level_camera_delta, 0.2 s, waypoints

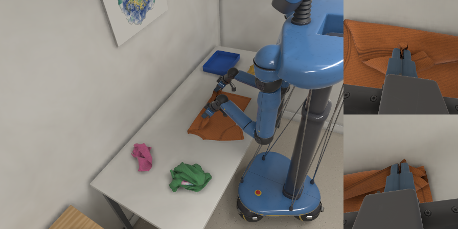R 135 1236 1541, -49 81 32, 55 0 83, 4. L 21 1216 1259, -50 80 33, 55 0 84, 5. Base. Camera 2086, -11 68 73, 99 16 0

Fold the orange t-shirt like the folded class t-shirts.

R503507498502500502496 L508519495501500501495 B500500500
